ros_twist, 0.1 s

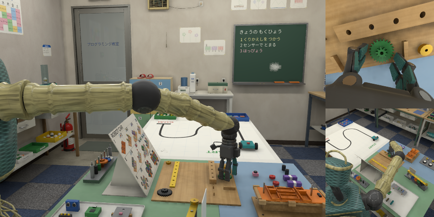R 949 -546 768, 0 0 -100, 97 24 0, 70. Base. Camera -64 -1298 1309, 63 76 -18, 77 -64 -1

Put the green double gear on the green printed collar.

twist: {linear: {x: 0.000, y: 0.000, z: 0.000}, angular: {x: 0.00, y: 0.00, z: 0.00}}
gripper: {position: 0.070}
cmd_vel: {linear: {x: 0.000, y: 0.000}, angular: {z: 0.00}}
